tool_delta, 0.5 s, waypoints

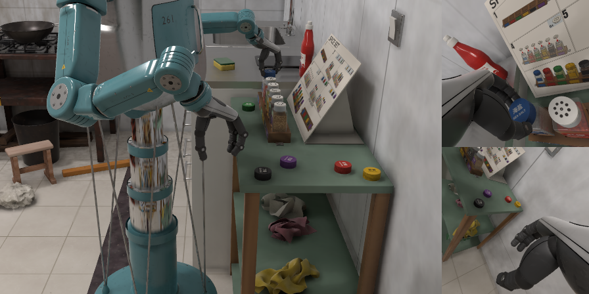R 1 467 1006, 0 100 0, 86 0 51, 54, tips 15 12 124, 21 81 126, 4 81 125. L 191 553 1910, 1 100 1, -83 1 -55, 39, tips 15 -18 124, 21 -73 125, 4 -71 125. Base. Camera 680, 1 41 91, 100 -1 0

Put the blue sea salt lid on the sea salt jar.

R500501500500500500499t500501500i500500500m500500500 L500501503500502601485t501482496i500512497m500506498 B500500499
